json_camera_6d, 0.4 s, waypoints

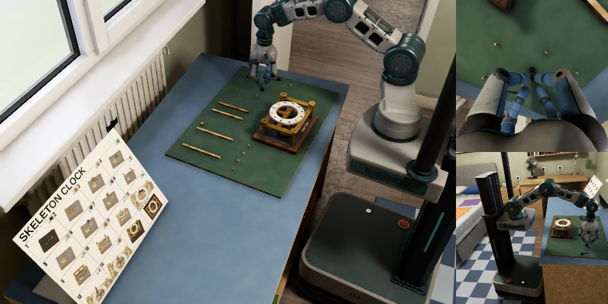R 138 -298 1854, 0 72 69, -76 -45 47, 23, tips 0 -21 157, 20 0 157, 0 21 157, -21 0 158. Base. Camera 1139, 0 -72 -70
{"arm": {"position": [0.138, -0.298, 1.854], "rotation": [-0.652, 0.527, -0.546, -0.758, -0.451, 0.471], "gripper": 0.023, "thumb": [0.000, -0.021, 0.157], "index": [0.020, 0.000, 0.157], "middle": [0.000, 0.021, 0.157], "ring": [-0.021, 0.000, 0.158]}, "base": [0.000, 0.000, 0.000]}

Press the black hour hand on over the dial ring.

{"arm": {"position": [0.139, -0.266, 1.867], "rotation": [-0.652, 0.527, -0.545, -0.758, -0.450, 0.471], "gripper": 0.023, "thumb": [0.000, -0.020, 0.158], "index": [0.021, 0.000, 0.158], "middle": [0.000, 0.021, 0.158], "ring": [-0.021, 0.000, 0.158]}, "base": [0.000, 0.000, 0.000]}
